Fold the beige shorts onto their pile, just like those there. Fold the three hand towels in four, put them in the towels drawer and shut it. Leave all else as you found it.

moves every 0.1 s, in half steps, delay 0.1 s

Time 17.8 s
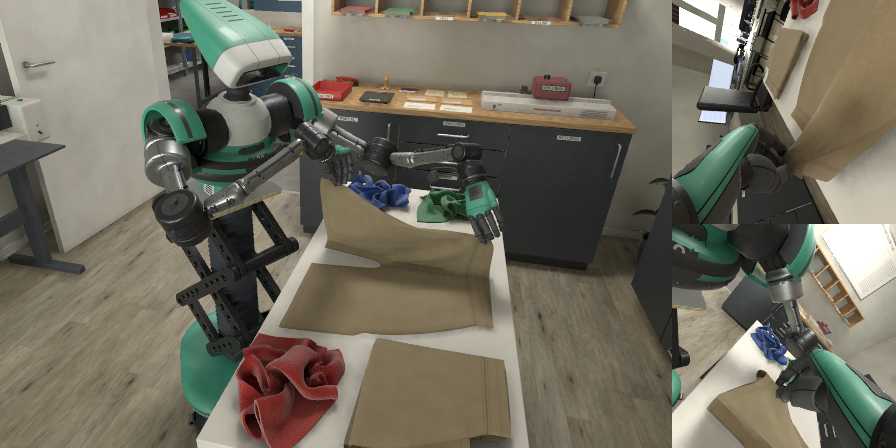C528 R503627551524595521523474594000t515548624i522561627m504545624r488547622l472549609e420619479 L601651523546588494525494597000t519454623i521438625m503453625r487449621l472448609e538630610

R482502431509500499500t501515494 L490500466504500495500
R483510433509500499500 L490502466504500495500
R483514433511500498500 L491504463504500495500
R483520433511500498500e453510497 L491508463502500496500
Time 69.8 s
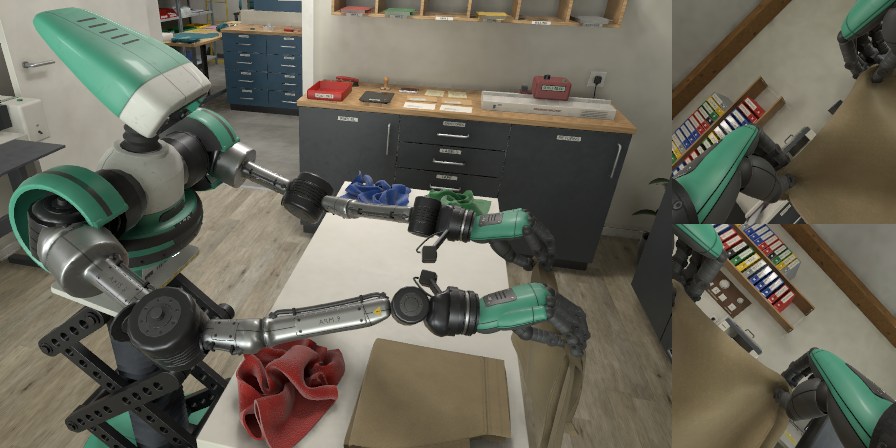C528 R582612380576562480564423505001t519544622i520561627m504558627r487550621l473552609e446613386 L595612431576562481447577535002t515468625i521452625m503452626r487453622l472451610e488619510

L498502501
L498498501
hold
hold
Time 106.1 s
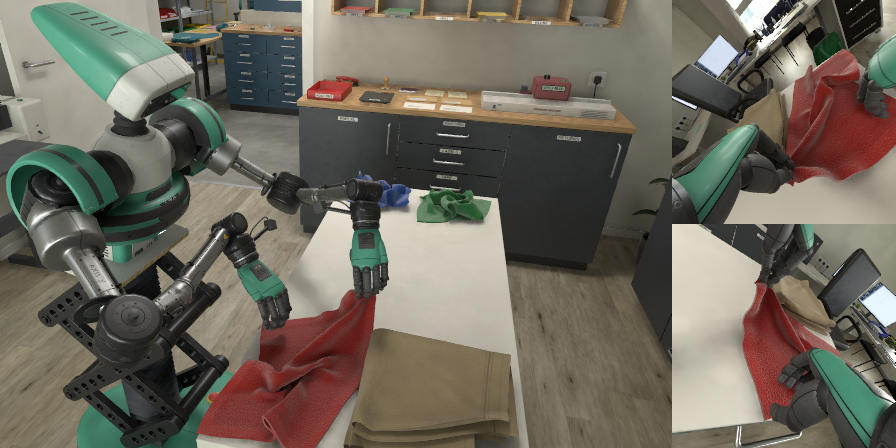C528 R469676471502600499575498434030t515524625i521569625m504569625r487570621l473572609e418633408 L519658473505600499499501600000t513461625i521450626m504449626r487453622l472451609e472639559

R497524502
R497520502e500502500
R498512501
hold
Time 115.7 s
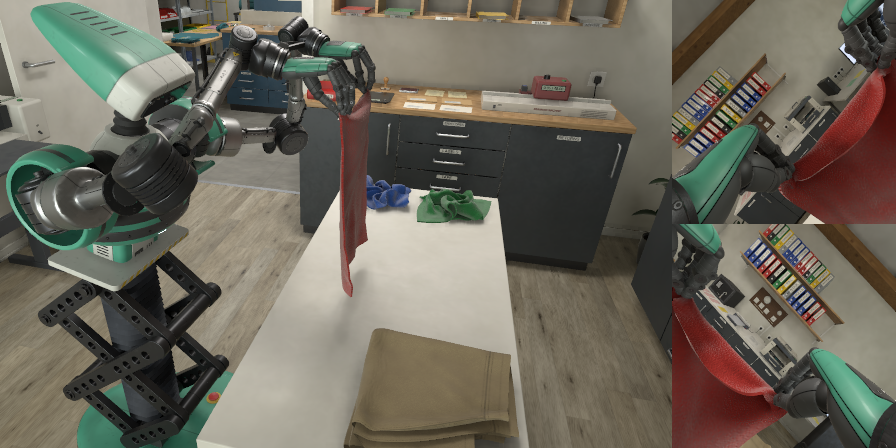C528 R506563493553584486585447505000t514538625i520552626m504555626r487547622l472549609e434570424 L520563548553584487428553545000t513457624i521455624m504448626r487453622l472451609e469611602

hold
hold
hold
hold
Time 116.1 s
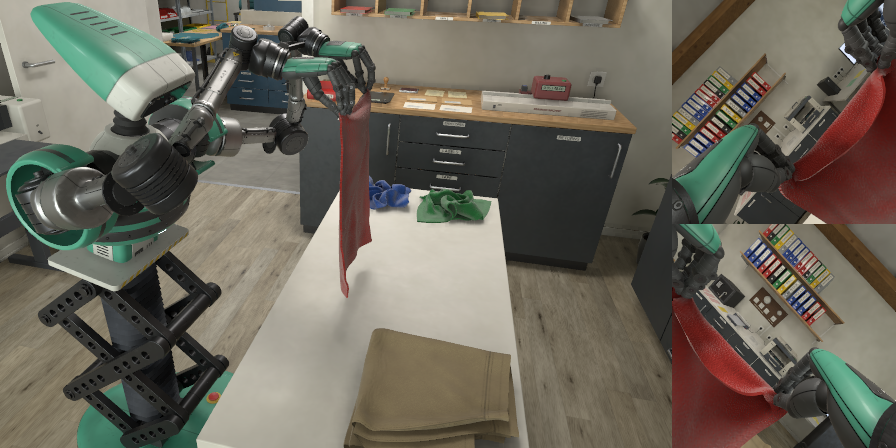C528 R506563493553584486585447505000t514538625i520551626m504555626r487547622l472549609e435570424 L520563548553584487428553545000t513457624i521455624m504448626r487453622l472451609e469611602

hold
hold
hold
hold
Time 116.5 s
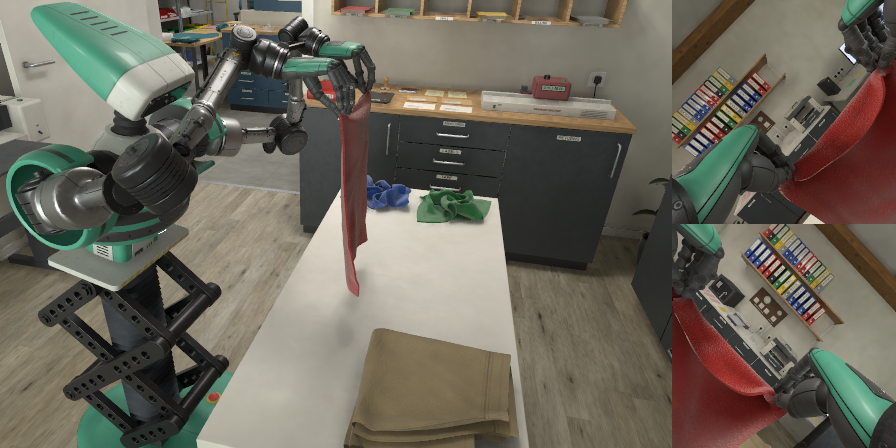C528 R506563493553584486585447505000t514538625i520551626m504555626r487547622l472549609e435570424 L520563548553584487428553545000t513457624i521455624m504448626r487453622l472451609e469611602

hold
hold
hold
hold
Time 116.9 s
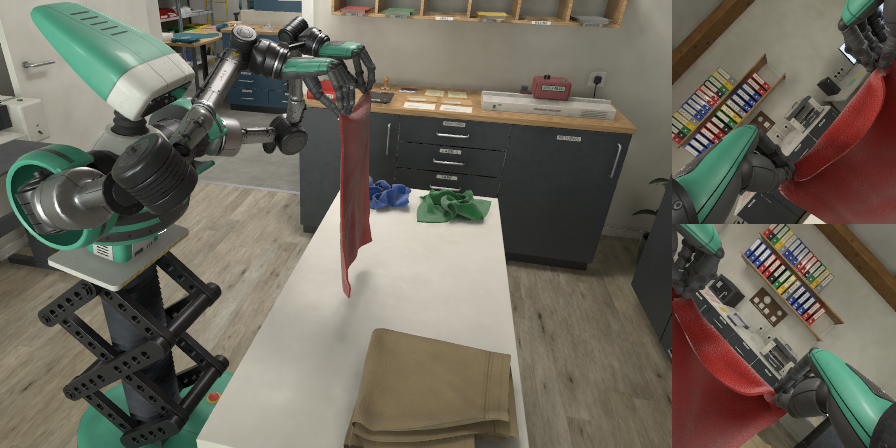C528 R506563493553584486585447505000t514538625i520552626m504555626r487547622l472549609e435570424 L520563548553584487428553545000t513457624i521455624m504448626r487453622l472451609e469611602

hold
hold
hold
hold
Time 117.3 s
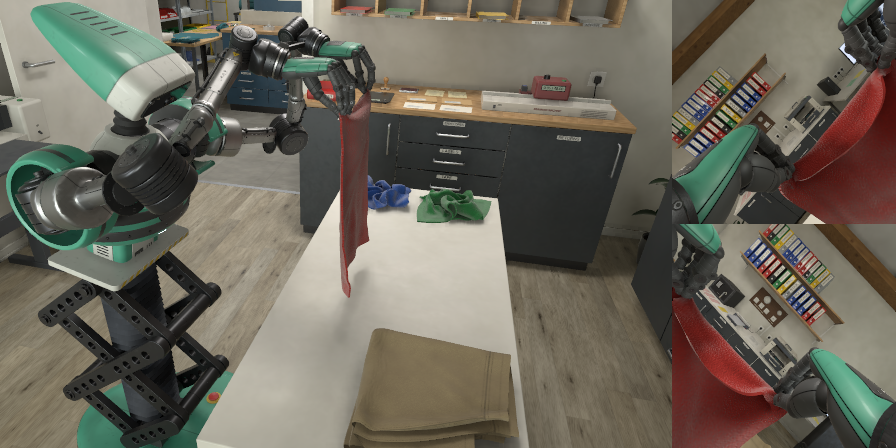C528 R506563493553584486585447505000t514538625i520551626m504555626r487547622l472549609e435570424 L520563548553584487428553545000t513457624i521455624m504448626r487453622l472451609e469611602

hold
hold
hold
hold
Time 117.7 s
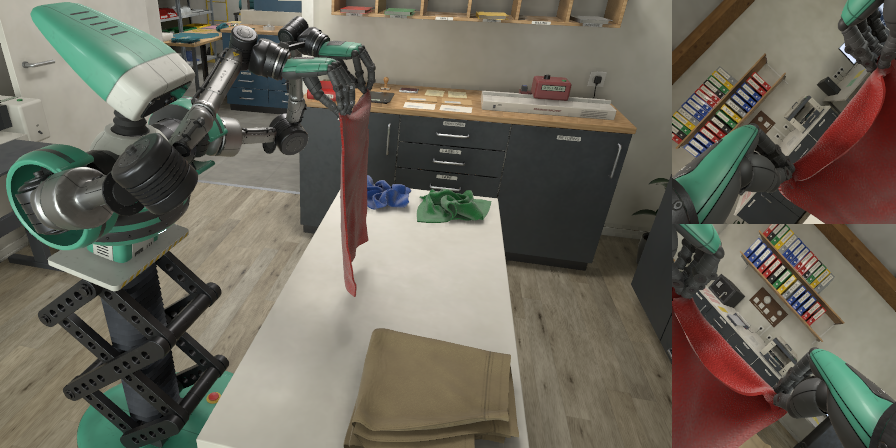C528 R506563493553584486585447505000t514538625i520552626m504555626r487547622l472549609e435570424 L520563548553584487428553545000t513457624i521455624m504448626r487453622l472451609e469611602

hold
hold
hold
hold
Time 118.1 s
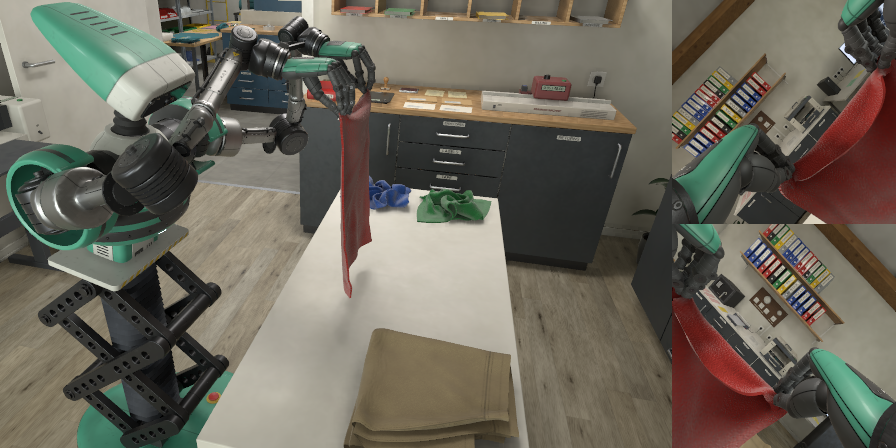C528 R506563493553584486585447505000t514538625i520552626m504555626r487547622l472549609e435570424 L520563548553584487428553545000t513457624i521455624m504448626r487453622l472451609e469611602

hold
hold
hold
hold
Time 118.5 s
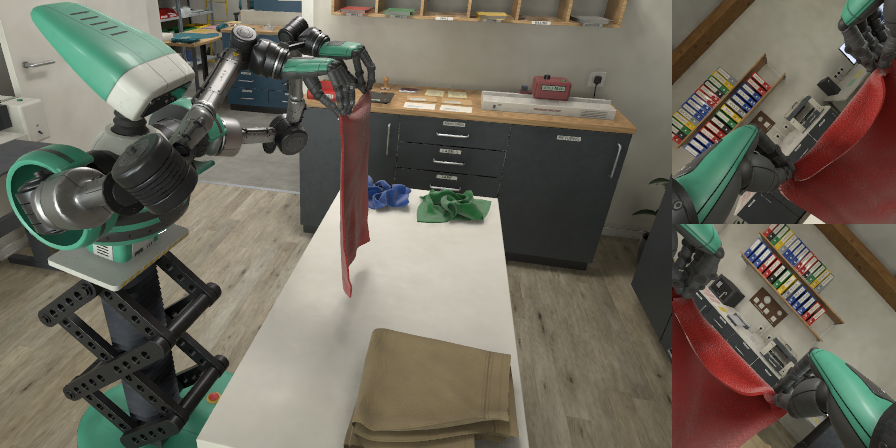C528 R506563493553584486585447505000t514538625i520551626m504555626r487547622l472549609e435570424 L520563548553584487428553545000t513457624i521455624m504448626r487453622l472451609e469611602

R497500499 L496500500
R493500500 L492500503
R487502501 L489502505
R481504503 L484504508
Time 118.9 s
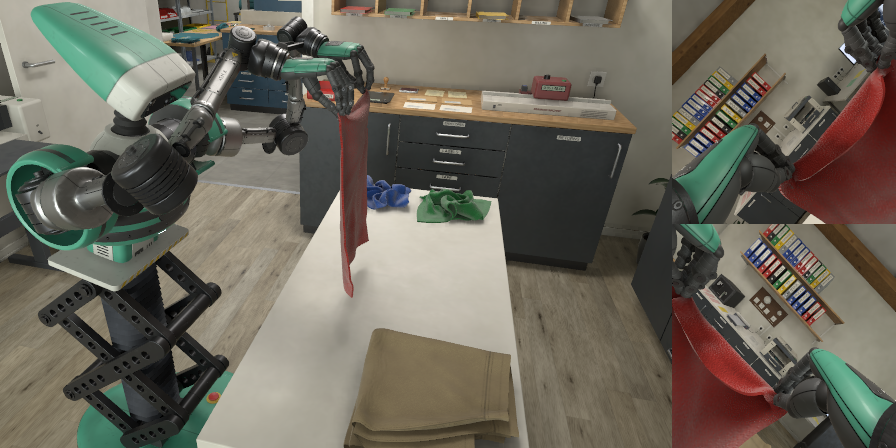C528 R505563493553584486585447505000t514538625i520551626m504555626r487547622l472549609e434570424 L519563548553584487428553545000t513457624i521455624m504448626r487453622l472451609e469611603

R476506503e495498492 L478506510
R473508506e494494494 L473508513
R470512505 L471512514
R467514504 L469514515e477510524
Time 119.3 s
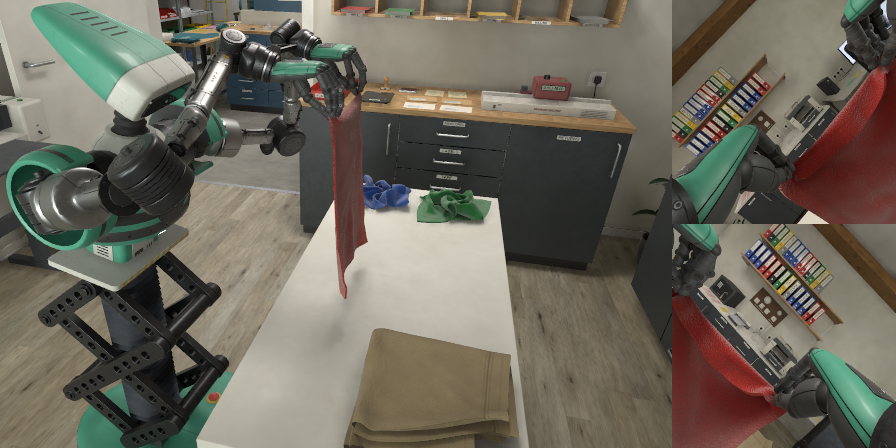C528 R499565494553584486585447505000t514538625i520551626m504555626r487547622l472549609e433570422 L513565550553583486428553545000t513457624i521455624m504448626r487453622l472451609e466613605

R467518504 L471518514e468506532
R472520504 L474520512e473512525
R479522504 L479522509
R487524501 L487524506
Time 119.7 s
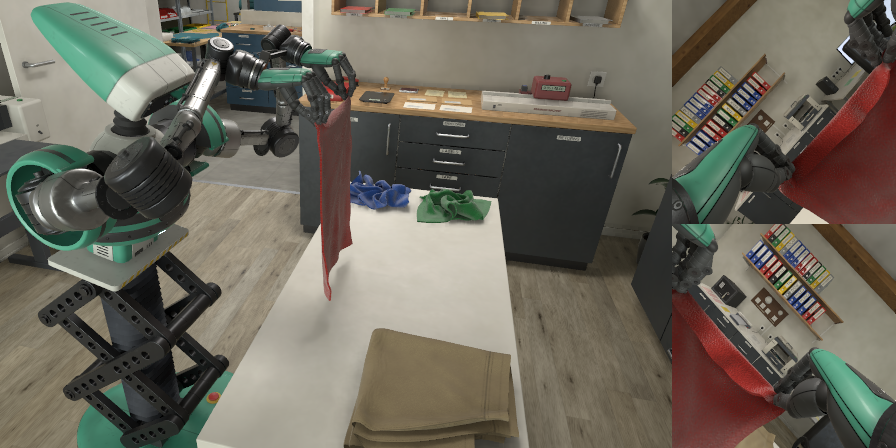C528 R493569495553584486585447505000t514538625i520551626m504555626r487547622l472549609e433571421 L508570553554583486428553545000t513457624i521455624m504448626r487453622l472451609e461617610

R497526499501500502500 L497524502499500503500
R503528498 L504526500
R508530497 L509530499501500502500
R512530497499500503500 L511532498
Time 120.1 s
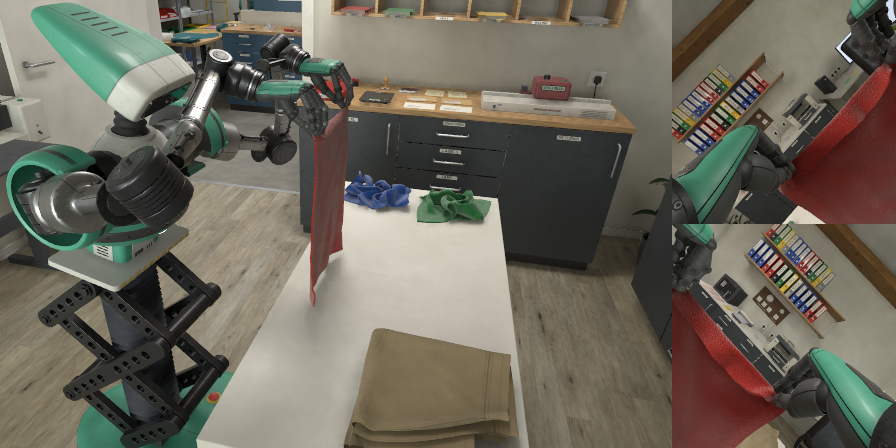C528 R493576495553584487585448505000t514538625i520551626m504555626r487547622l472549609e434574419 L508576553552584486428552545000t513457624i521455624m504448626r487453622l472451609e460623608

R516532495 L515532497501498502500
R517532494501500502500 L518532495502500503500
R522532493502500503500e500514493 L523530495502500503500
R528530492502500506500 L528530492502500506500
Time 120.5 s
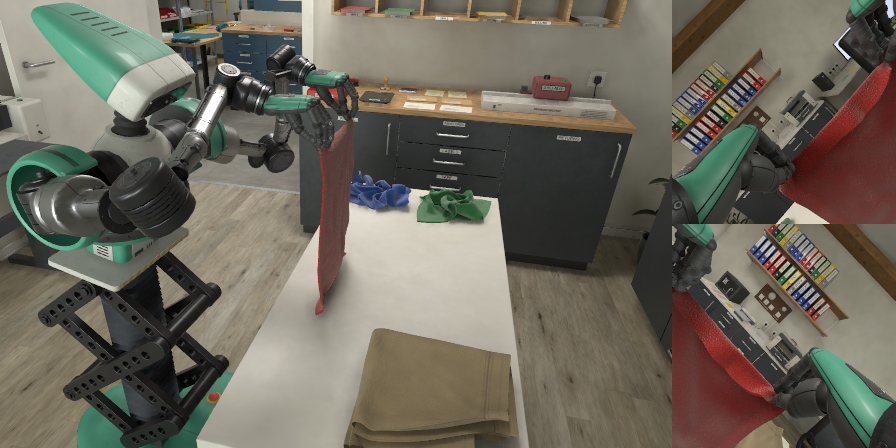C528 R497583494550585487586450505000t514538625i520551626m504555626r487547622l472549609e434578418 L512583552551585487427550546000t513457624i521455624m504448626r487453622l472451609e458628607

R535528492502500506500 L532530491502500506500
R538532490500500504500 L538532490502500506500
R541532490500500504500 L541532490500500504500
R540532488502500506500 L540530491500500504500
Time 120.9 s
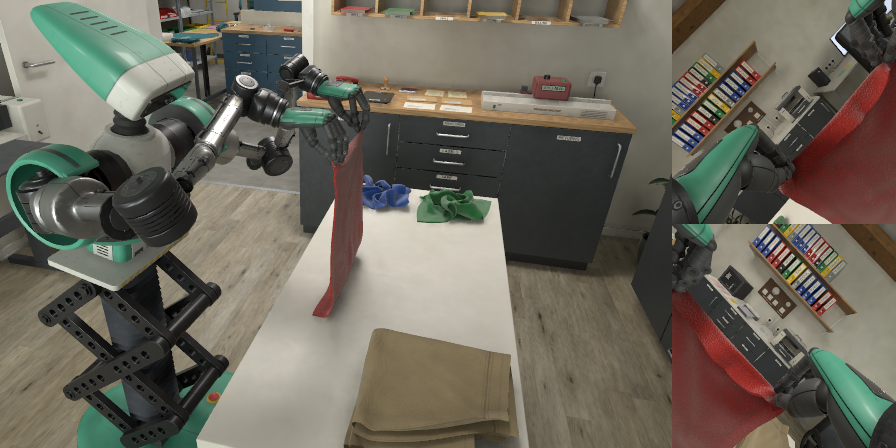C528 R505590492547588488588453504000t514538625i520551626m504555626r487547622l472549609e435582418 L520590550546588488424546546000t513457624i521455624m504448626r487453622l472451609e457630606

R538532490502500506500 L537532491502500503500
R537532491500500504500 L537532491502500506500
R537532491500500504500 L537532491502498506500
R536532489502500506500e503512501 L537532491500498504500
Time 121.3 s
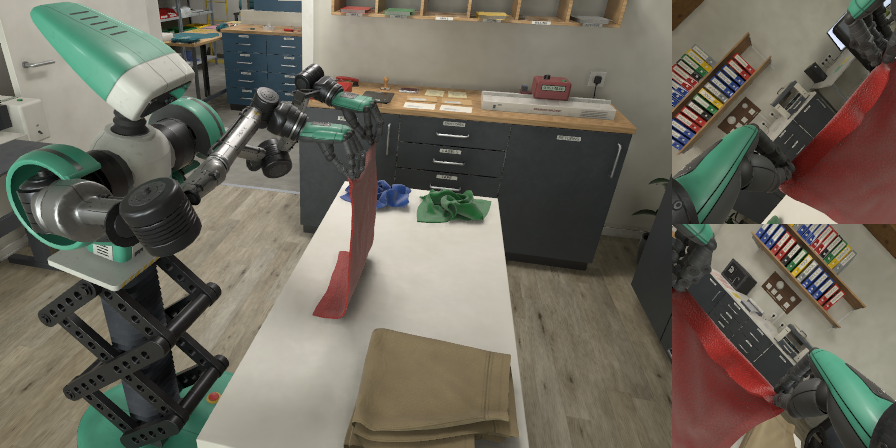C528 R514597490543590489590457504000t514538625i520551626m504555626r487547622l472549609e437586418 L528597548542590489422542546000t513457624i521454624m504448626r487453622l472451609e458631605

R536534489502500506500e503510501 L537534491500500504500
R537532491500500504500 L537534491502500506500
R537534491502500506500 L537532491503500505500
R537534491503500505500 L537532491502500503500
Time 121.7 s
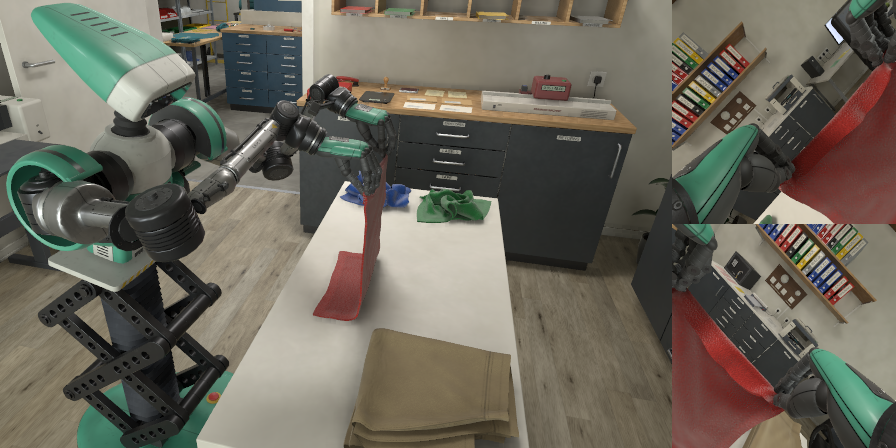C528 R521604488538592490592462503000t514538625i520551626m504555626r487547622l472549609e438589419 L536605546538592490420538547000t513457624i521454624m504447626r487453622l472451609e459632603

R537536491503500505500 L537534491500500504500
R538534490500500504500 L536534489502500506500
R537536488500500504500 L537534491502500506500
R538536490500500504500 L538536490500500504500
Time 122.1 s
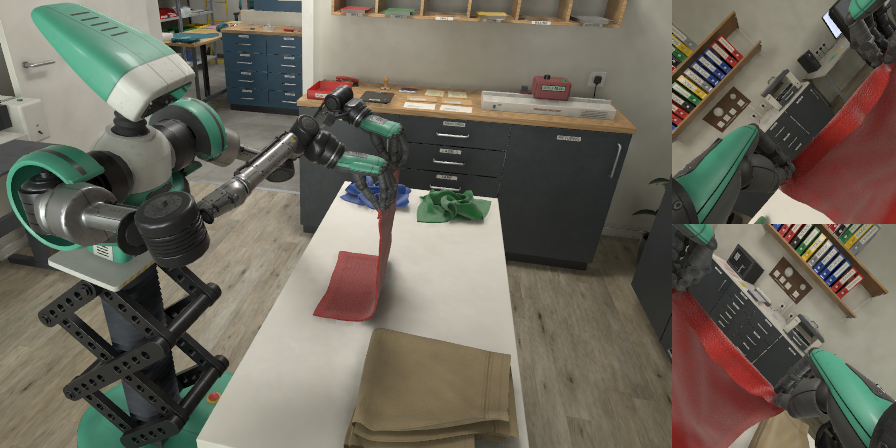C528 R530613486534593491594466503000t514538625i520551626m504555626r487547622l472549609e439593422 L544612544534594491419534547000t513457624i521454624m504447626r487453622l472451609e461633600

R538536490502500506500 L538536490500500504500
R537536491502500506500e507508515 L537536491502500506500
R537536491503500505500 L537536491503500505500
R537536491500500504500 L537536491502500503500
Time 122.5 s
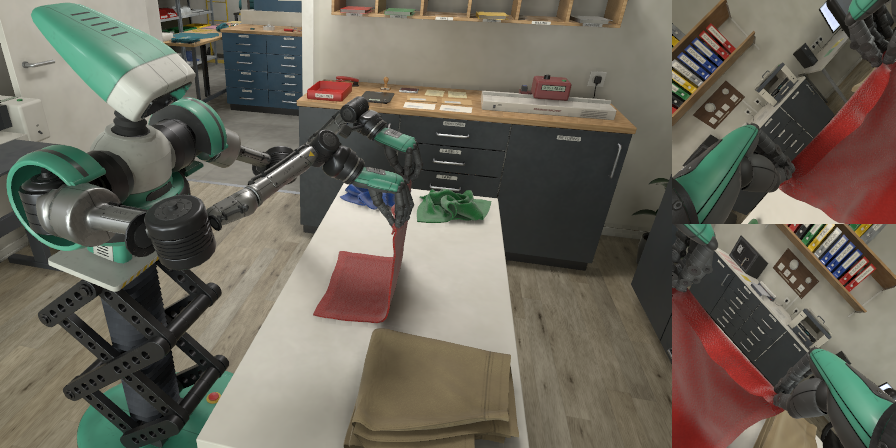C528 R538621484530595492595470502000t514538625i520551626m504555626r487547622l472549609e441596425 L553621542530595492417530548000t513457624i521454624m503447626r487453622l472451609e464634596

R534534490500500504500 L535534492500500504500
R532530491500500504500 L532530491500500504500
R528526492502500503500 L528526492
R522522493 L525522494501498502500
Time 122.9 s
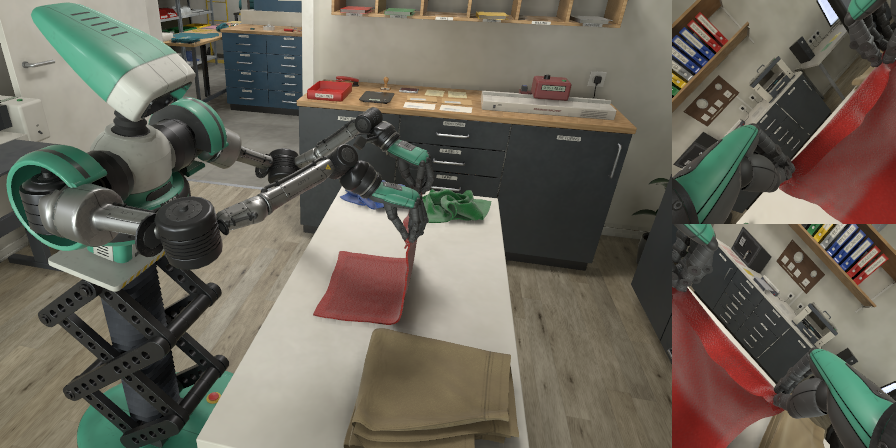C528 R545628482526596493596474502000t514538625i520551626m504555626r487547622l472549609e443598429 L560628540527596493417527548000t513457624i521454624m503447626r487453622l472451609e466634591

R518518495501500502500 L518518495
R514514496 L512514497501500502500
R508508497 L509508499
R504504500500500500500 L506504498
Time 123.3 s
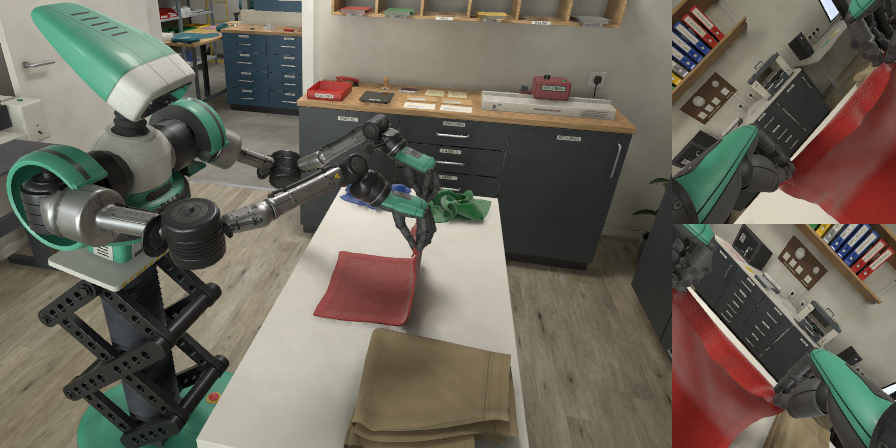C528 R548631481526596494597475502000t514538625i520551626m504554626r487547622l472549609e444600432 L563631539525597494416525548000t513457624i521454624m503447626r487453622l472451609e468634589

L502500499500500500500
hold
hold
hold
hold
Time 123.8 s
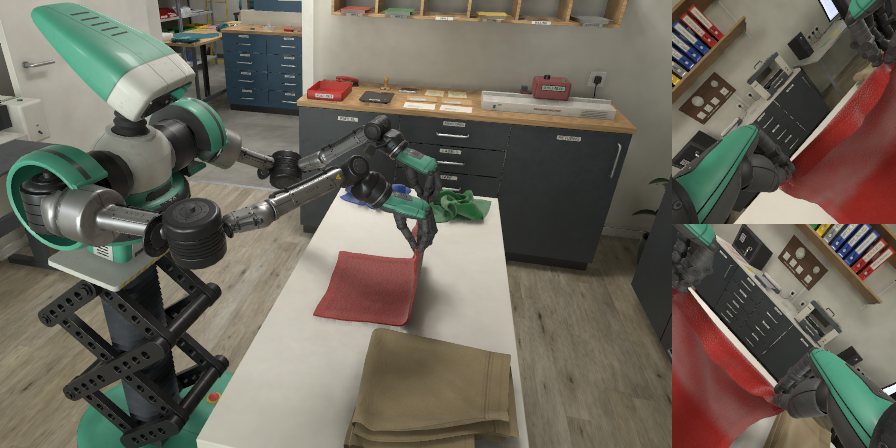C528 R548631481525597494597475502000t514538625i520551626m504554626r487547622l472549609e444600432 L563631539525597494416525548000t513457624i521454624m503447626r487453622l472451609e468634589

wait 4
R496502500 L494502502
R487504501 L485506503
R472510504 L473510506
R462514508 L462514508
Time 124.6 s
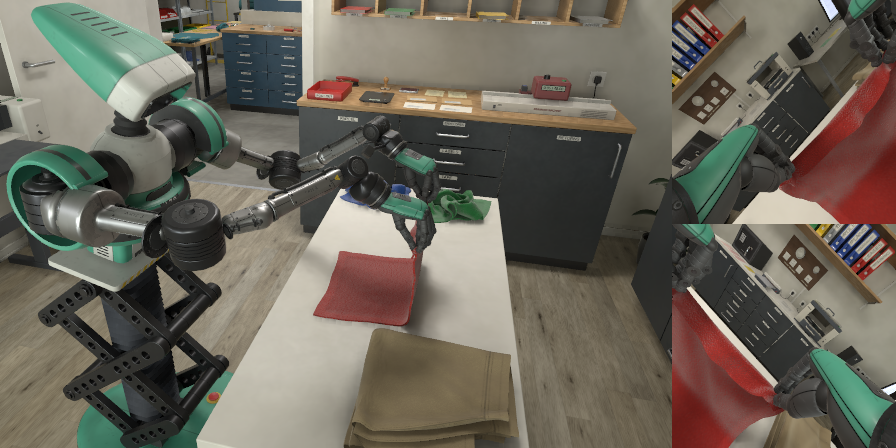C528 R546632481525596494597475502000t514538625i520551626m504554626r487547622l472549609e443601430 L561632539525597494416525548000t513457624i521454624m503447626r487453622l472451609e466635591

R455518508e488506470 L455518508
R453522509e486506471 L452522510
R452524507e487510473 L452524510
R452526507e487514475 L453526509
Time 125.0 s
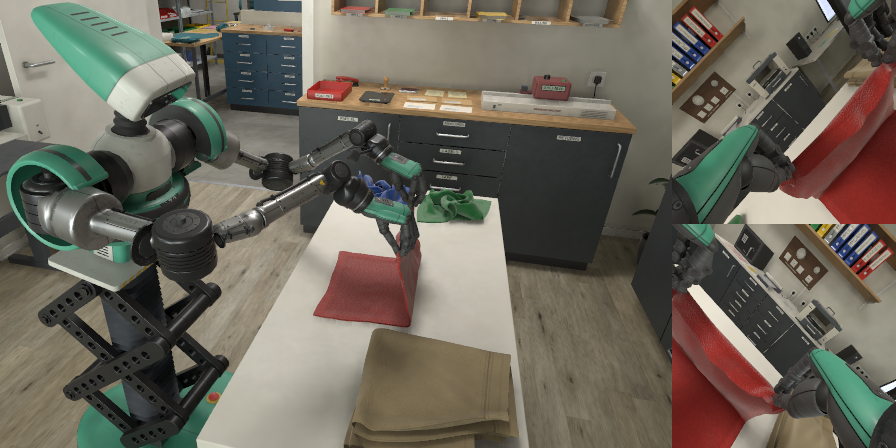C528 R537637483526596494597474502000t514538625i520551626m504554626r487547622l472549609e440603423 L552637541526596494416526548000t513457624i521454624m503447626r487453622l472451609e458639598

R455530508e488514477 L455530508
R456528509 L455528508
R457532506 L455532508
R458532505 L458532508
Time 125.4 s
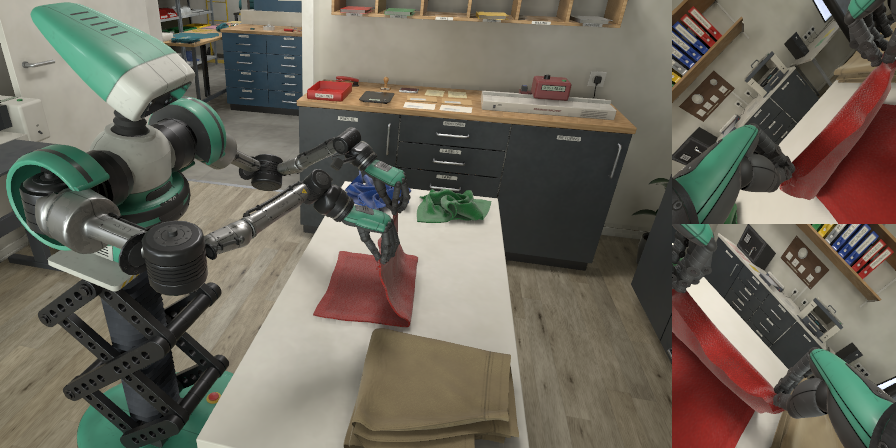C528 R527643485526596494597474502000t514538625i520551626m504554626r487547622l472549609e438606419 L542643543526596494416526548000t513457624i521455624m503447626r487453622l472451609e449642604

R458534508 L459534507
R459536507 L459536507
R461540506 L459538507498500501500e453520511
R461542506 L462540508e452520507
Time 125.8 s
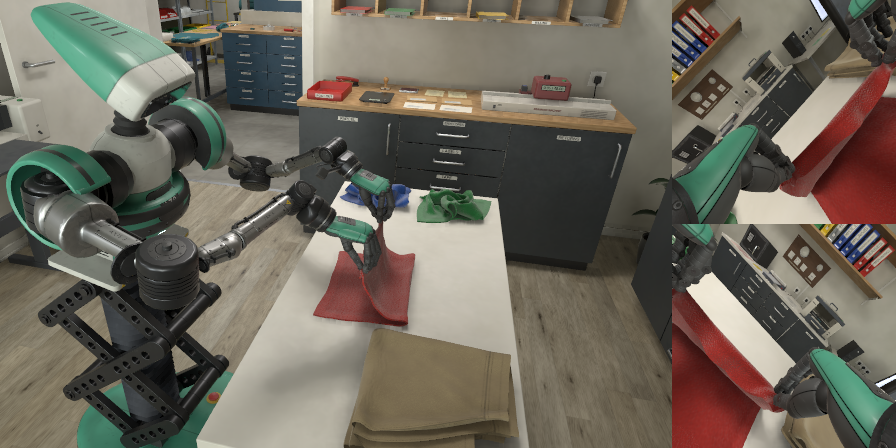C528 R518650486526596494597474502000t514538625i520551626m504554626r487547622l472549609e435611416 L533651544526596494416526548000t513457624i521455624m503447626r487453622l472451609e439646608

R464538504 L466538506
R470534505 L470534505
R478528502 L479526504
R487516501 L488516503
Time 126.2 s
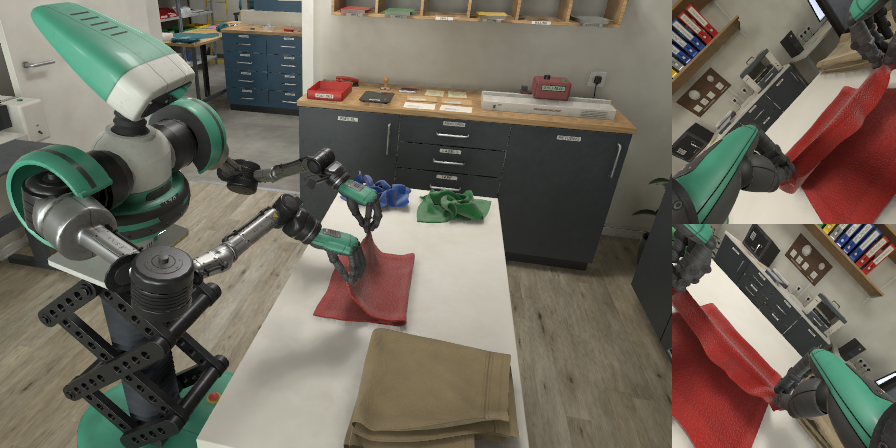C528 R511659488526596494597475502000t514538625i520551626m504554626r487547622l472549609e433615414 L526659546525596493416526548000t513457624i521455624m503447626r487453622l472451609e430649609

R496506500 L494508502
R498502501
Re502492499
hold
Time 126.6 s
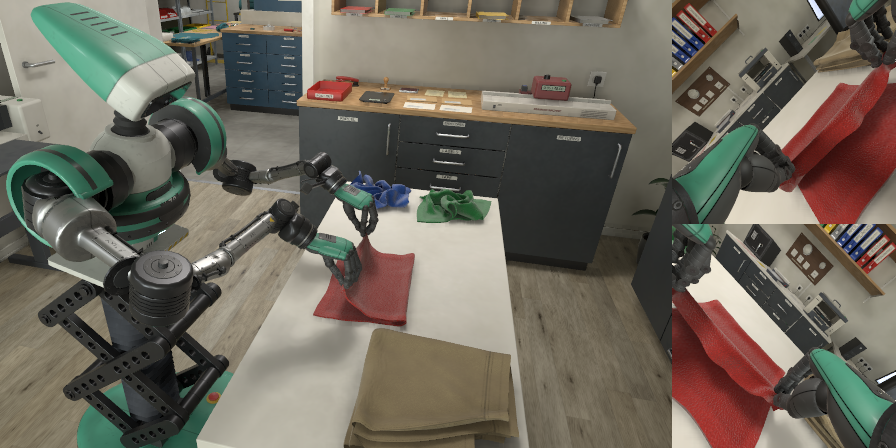C528 R510660488525597494597475502000t514538625i520551626m504554626r487547622l472549609e433615414 L525660546525596493416525548000t513457624i521455624m503447626r487453622l472451609e429649609

hold
hold
hold
R494502499 L494502502
R488508500 L487508501
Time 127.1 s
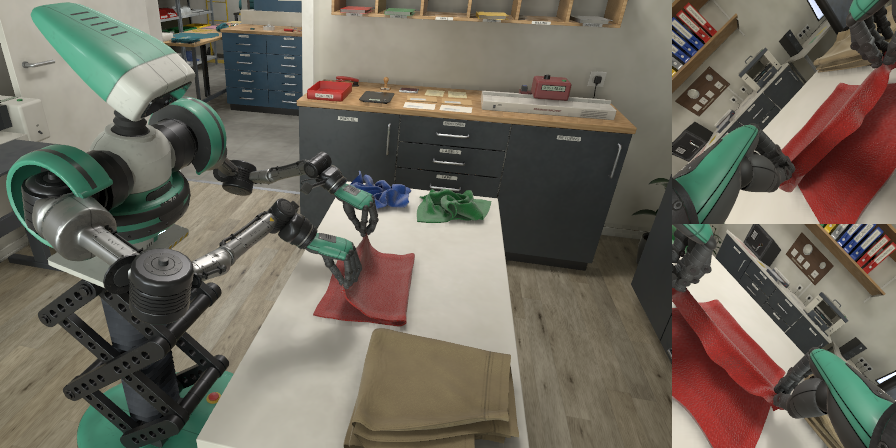C528 R510660488525597494597475502000t514538625i520551626m504554626r487547622l472549609e433615414 L524661546525597493416525548000t513457624i521455624m503447626r487453622l472451609e429649609

R481516503 L478514502
R474520505 L471518502
R473522503 L469524503
R476524503 L473524503
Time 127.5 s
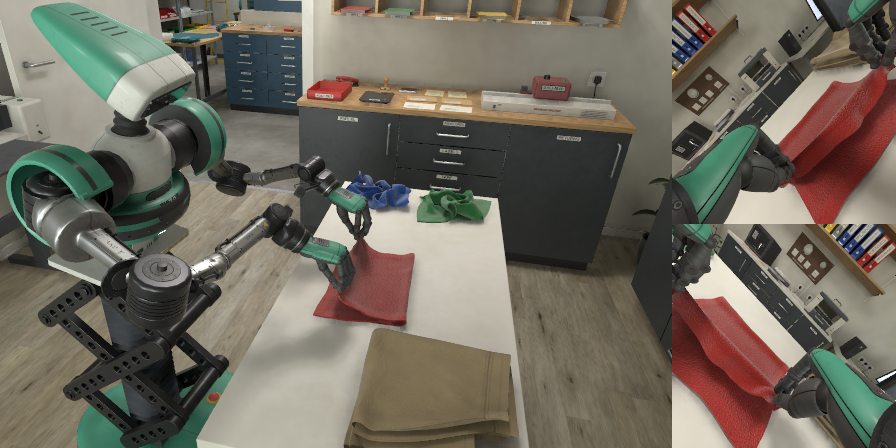C528 R505664489525596494597475502000t514538625i520551626m504554626r487547622l472549609e431617413 L519664546525596493416526548000t513457624i521455624m503447626r487453622l472451609e422650610

R482526502 L479526501
R487526501 L485526503
R491526501500500504500 L489526502502500503500
R494526502 L494526502502500506500
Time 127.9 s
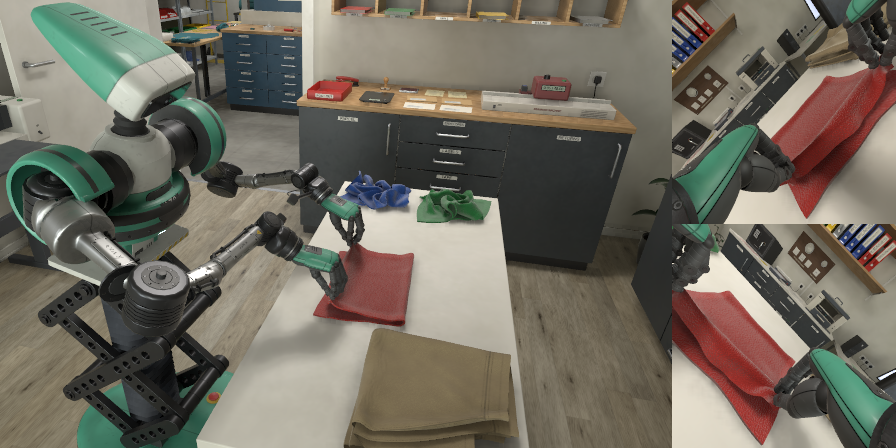C528 R502670489524597494597476502000t514538625i520551626m504554626r487547622l472549609e430620413 L515670547525597494416525548000t513457624i521455624m503447626r487453622l472451609e417651610

R498528501502500506500e499504503 L496528500502500506500
R498528501502500506500e501500502 L496528500502500506500
R499520498500500504500e499504503 L498520501
R497514499e498506501 L500514500
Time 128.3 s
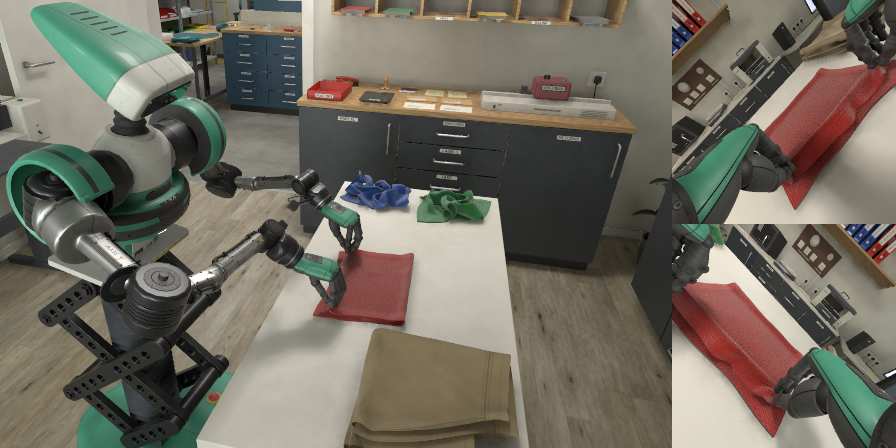C528 R501676489521598495598479502000t514538625i520551626m504554626r487547622l472549609e430621414 L515676547521598495415521549000t512457624i521455624m503447626r487453622l472451609e417651610

R500506500501500502500 L500508500501500502500
hold
R500500500
hold
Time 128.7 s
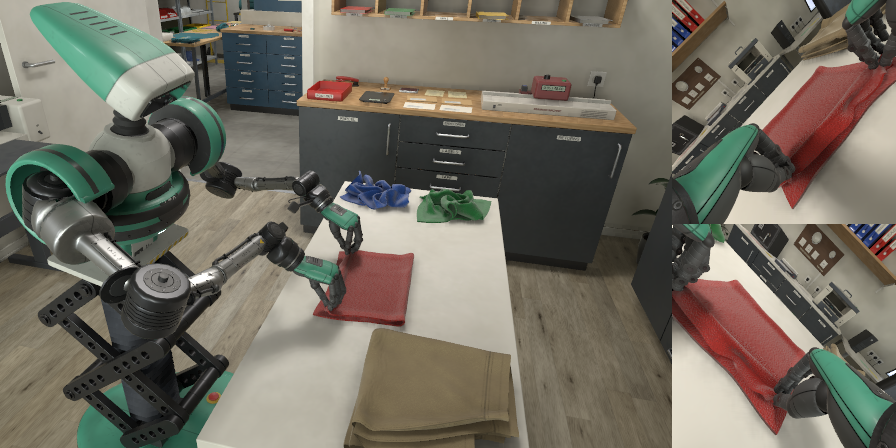C528 R501677489520598495598480502000t514538625i520551626m504554626r487547622l472549609e430622414 L515676547520598495415520549000t512457624i521454624m503447626r487453622l472451609e417652609

Rm500489495 Lt506469484i498514493
Rt503525489i500492497m500496497r499507501l498506501 L498500501t505481491i499504498m501504497r500494501l499494501
R496498500t501500497i501509500m500510499r499521502l498515501 L497496502t503504499i501486502m500489500r499484501l498485501
Rt501482499i500519500m500517500r500523501l499524500 L497496502t502522500i500478501m500481500r499477500l499478501
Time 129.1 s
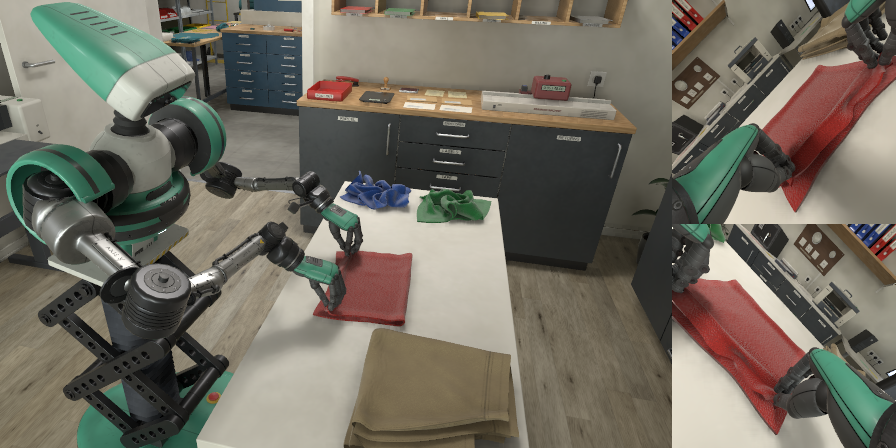C528 R501677489520598495598480502002t514538625i521554626m504557625r486555623l471555610e430622414 L514677547520598495415520549000t513456623i521450625m503443626r487446622l471444610e416651610

R496498500t501479500i500519500m500514500r500518499l501518500 L496498500t502526501i501477501m501485499r501483500l501480499
R496498500i500516499m500512500r501510498l501511499 L494498502t501521501i499480499m501487499r501492499
R494498502t500494500i500507499m500506500l502506499 Lt500508500i499484498r501494499l502494499
R494498502i500502499m500503500 L497498502i499489498
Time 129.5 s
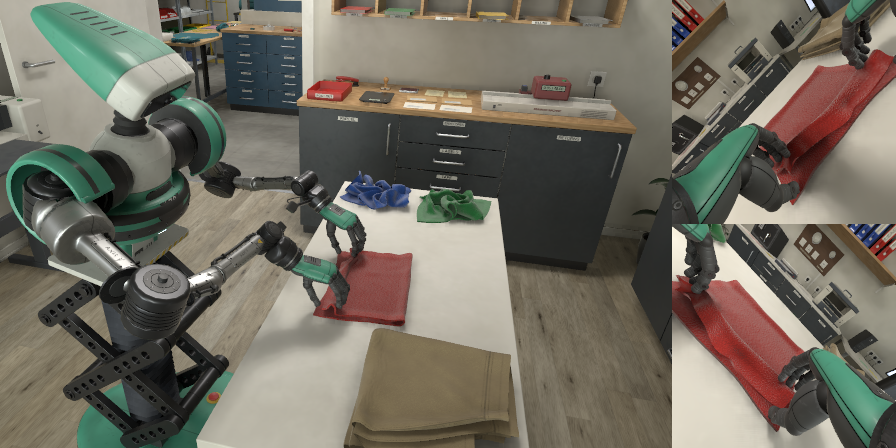C528 R500676489520598495598480502041t515519625i521574625m504574625r487574622l472575609e430622414 L513676548520598495415520549042t515481624i521424625m504424625r487429622l472424609e416651610

R494498499 L495498503i499493499
R494498499 L495498503i499497500m500501500
L496498500i500500501m500502500
R496498500 L496498500i500502501
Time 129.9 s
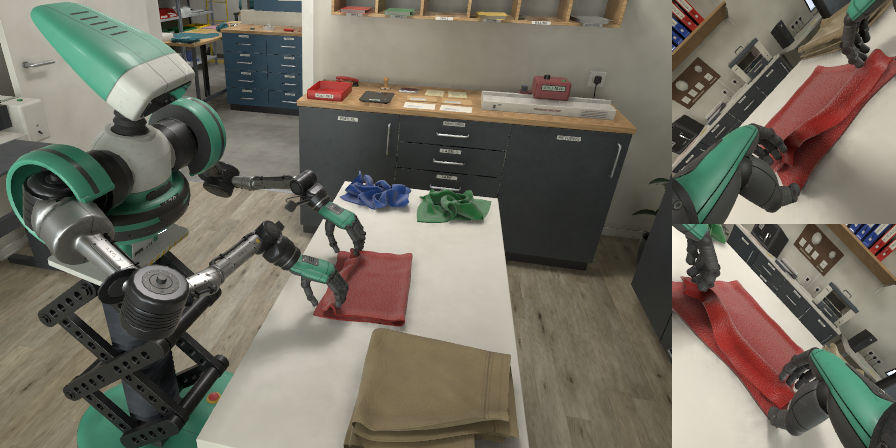C528 R499676489520598495598480502041t515519624i521574625m504575625r487575621l473577609e430622413 L512676548520598495415520549046t515481624i520419624m504423625r488425621l473423609e415651610

R496498500 L497498502i500504501m500503500
L497498502i500504501
R498500501 Li500504501
Li500504500
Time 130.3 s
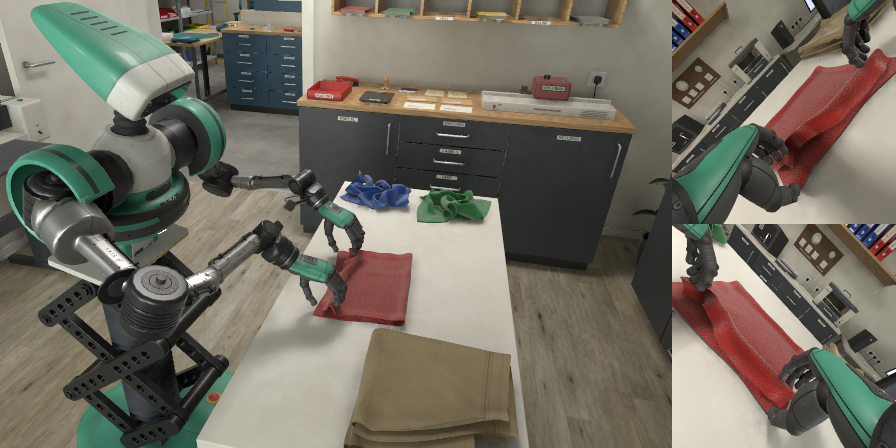C528 R498676489520598495598480502041t515519624i521574625m504575625r487575621l473577609e429622413 L512676548520598495415520549042t515481624i521423625m504426625r488425621l473423609e414651610

Li500504500
hold
Li500503500
R500498500 L500498500
R500492500 L500492500m500499501
R497484499 L498486501i501500500
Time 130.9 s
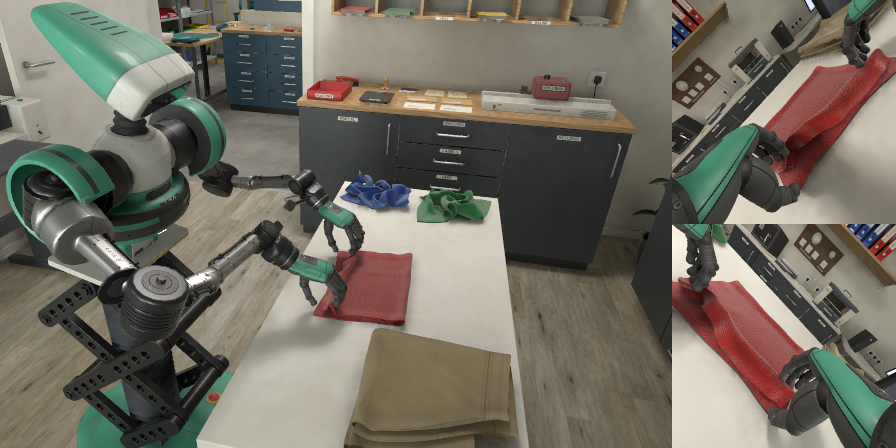C528 R498676489520598495598480502041t515519624i521574625m504575625r487575621l473577609e429622413 L512676548520598495415520549040t515481624i521427625m504426625r488425621l473423609e414651611

R496474498501500502500 L497474502499500503500
R498464497500500504500 L498466504500500504500i500499500
R498458497500500504500 L500458504500500504500m500500499
R498454494500500504500e503474491 L504454507502500503500
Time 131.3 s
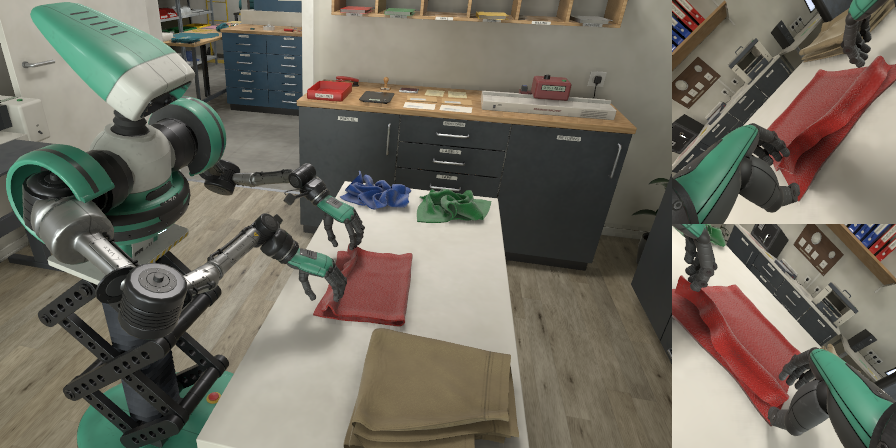C528 R498670489518598495598482502041t515519624i521574625m504575625r487575621l473577609e430619412 L511670549518598495415518549041t515481624i521427625m504425626r488425621l473423609e417649612

R501452490502500506500e502470489 L507452507502500506500
R501450487502500506500e500472488 L511452510503500508500
R506448484503500508500e498472489 L519450511503500508500
R509448480503500508500 L526450512503500508500
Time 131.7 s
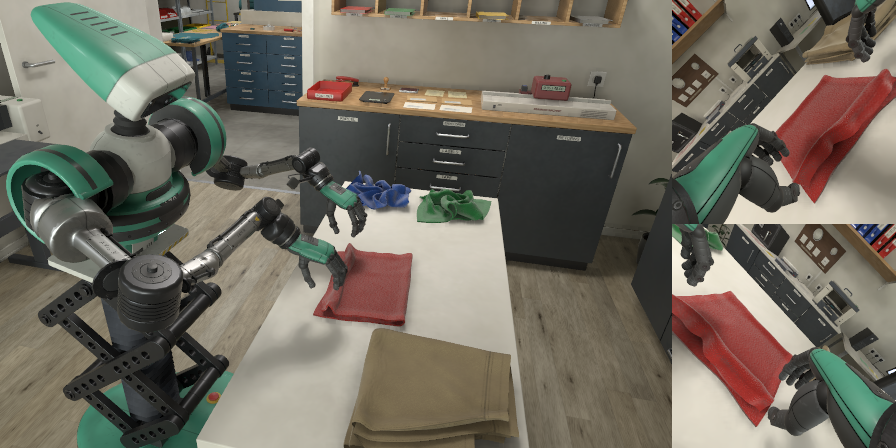C528 R498659487514599496599486501041t515519624i521574625m504575625r487575621l473577609e430613409 L513659551514599497414514549041t515481624i521426625m504425625r488425621l473423609e426645614

R511446476503500508500 L534446512502500506500
R513444472500500507500 L540446515502500506500
R517444470500500507500 L546446516503500508500
R517448470502500506500 L545448514502500506500
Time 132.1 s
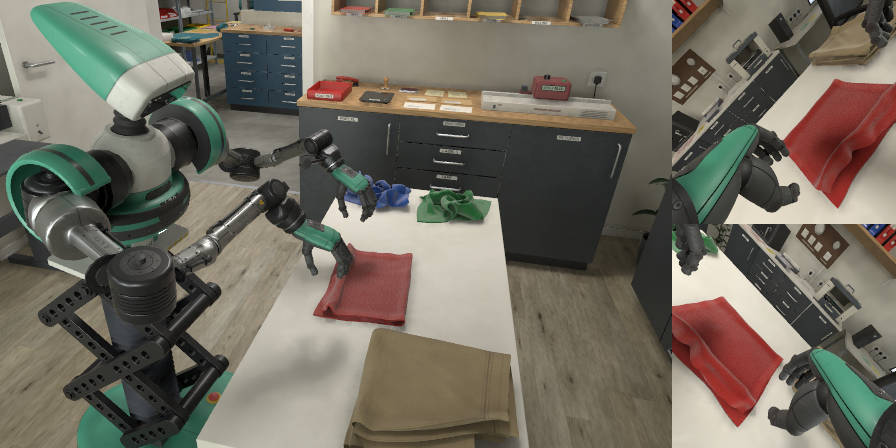C528 R500648482509600498600492501041t515519624i521574625m504575625r487575621l473577609e429607407 L521648554508600498413508549041t515481624i521426625m504425625r488425621l473423609e439637615

R512460478502500506500 L535458511500500504500
R507474486 L523474506
R503486493 L510488505
L503496501500500500500
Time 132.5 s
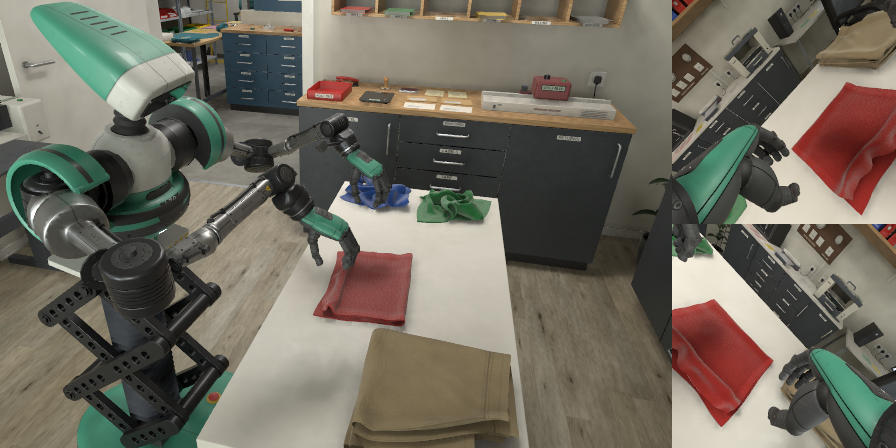C528 R502640477505600498600495501041t515519624i521574625m504575625r487575621l473577609e428605406 L528640556505600499413505549041t515481624i521426625m504425625r488425621l473423609e445632615

L500498500
hold
hold
B499504496
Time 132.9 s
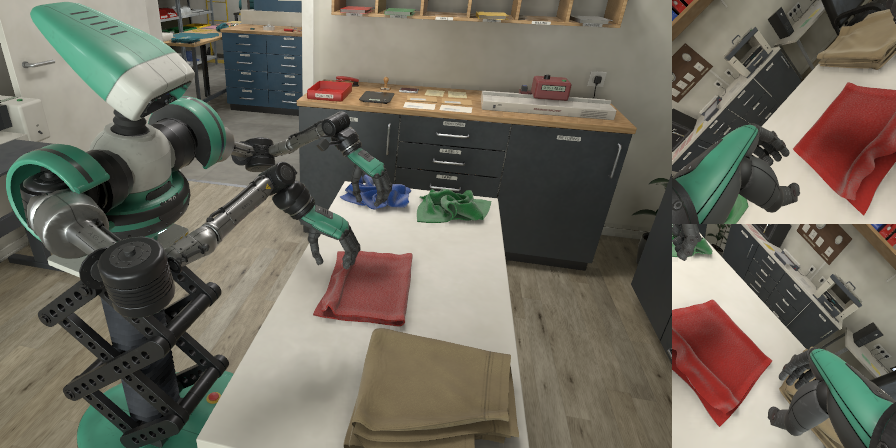C528 R502640477505600498600495501041t515519624i521574625m504575625r487575621l473577609e428605406 L528640556505600499413505549041t515481624i521426625m504425625r488425621l473423609e445632615

B497510490
B494516483
R499500506500500500500 B492522478
B490529472
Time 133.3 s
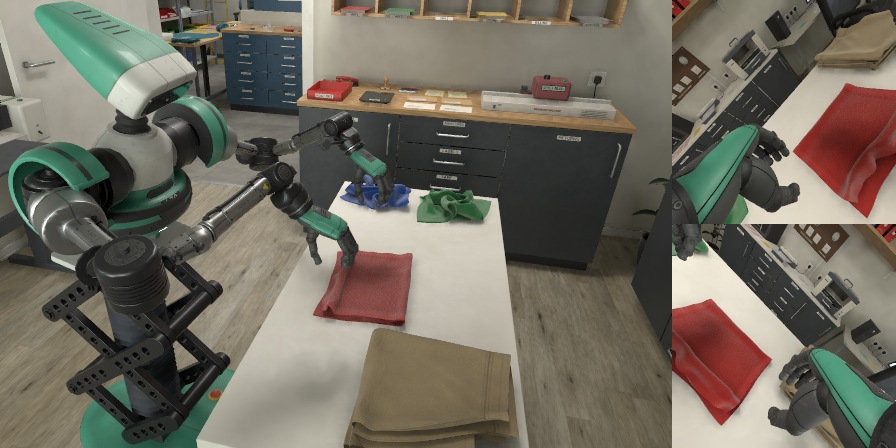C528 R501640478505600498600495497041t515519624i521574625m504575625r487575621l473577609e423605410 L529640556505600499415505553041t515481624i521426625m504425625r488425621l473423609e450632618

R499498503 B489534466
B488538461
B487542458
B485546454
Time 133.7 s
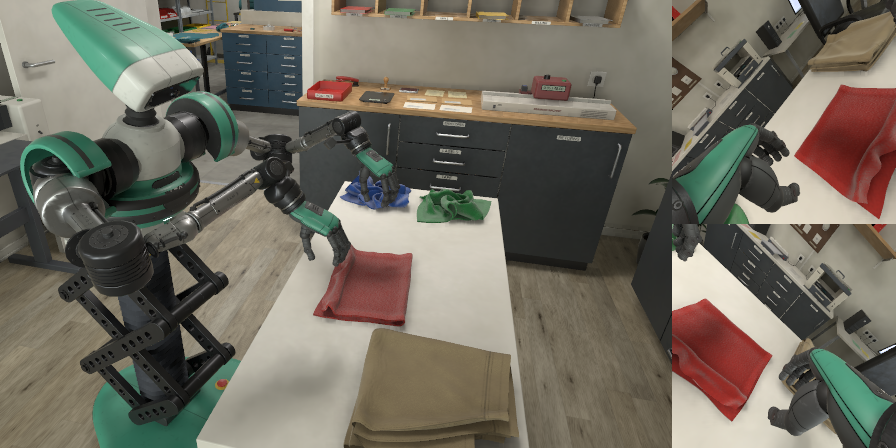C528 R497640482505600498599495486041t515519624i521574625m504575625r487575621l473577609e413605423 L534640555505600498422505562041t515481624i521426625m504425625r488425621l473423609e462632627

R501500502 B485548452
B484550450
B484551450
B485550449
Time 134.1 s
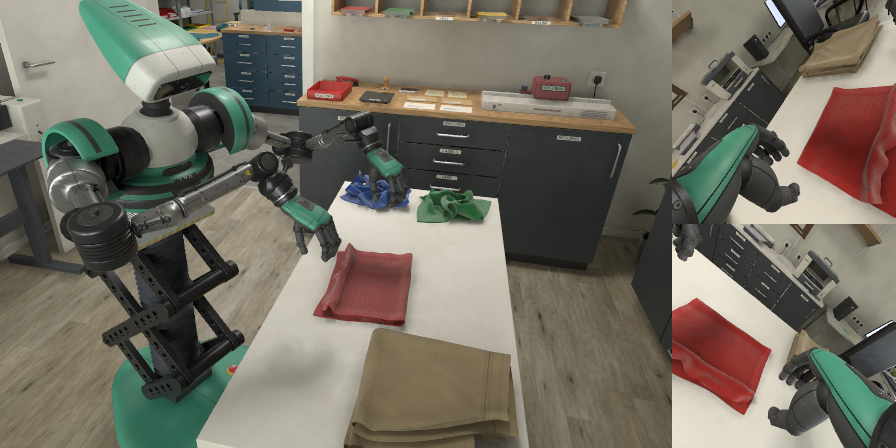C528 R492640487505600497596495471041t515519624i521574625m504575625r487575621l473577609e400605441 L540640555505600497432505573041t515481624i521426625m504425625r488425621l473423609e479632635

B485549451
B485547453
B486544456
B487540459
